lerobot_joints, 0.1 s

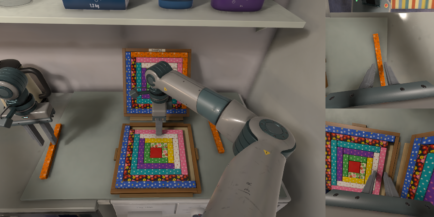R joints 79 33 -81 90 -100 93 -43, 662 -183 900, 0 -1 -100, 99 15 0, 29. L joints 82 45 -87 118 84 -90 -90, 529 209 916, 0 0 -100, -29 96 0, 33. Torso joints 706. Base. Camera 174 -250 1492, 71 8 -70, 13 -99 2
{"right_j1.pos": 78.6, "right_j2.pos": 32.6, "right_j3.pos": -80.9, "right_j4.pos": 89.6, "right_j5.pos": -100.0, "right_j6.pos": 92.9, "right_j7.pos": -42.7, "right_grip.pos": 22, "left_j1.pos": 82.3, "left_j2.pos": 45.2, "left_j3.pos": -87.2, "left_j4.pos": 117.8, "left_j5.pos": 83.9, "left_j6.pos": -90.0, "left_j7.pos": -90.4, "left_grip.pos": 26, "t1.pos": 706.0, "forward.pos": 0.0, "left.pos": 0.0, "turn_left.pos": 0.0}

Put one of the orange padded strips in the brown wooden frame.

{"right_j1.pos": 79.6, "right_j2.pos": 33.6, "right_j3.pos": -80.1, "right_j4.pos": 89.6, "right_j5.pos": -99.0, "right_j6.pos": 94.2, "right_j7.pos": -39.8, "right_grip.pos": 26, "left_j1.pos": 82.3, "left_j2.pos": 45.2, "left_j3.pos": -87.2, "left_j4.pos": 117.8, "left_j5.pos": 83.9, "left_j6.pos": -90.0, "left_j7.pos": -90.3, "left_grip.pos": 26, "t1.pos": 706.0, "forward.pos": 0.1, "left.pos": 0.0, "turn_left.pos": 0.0}
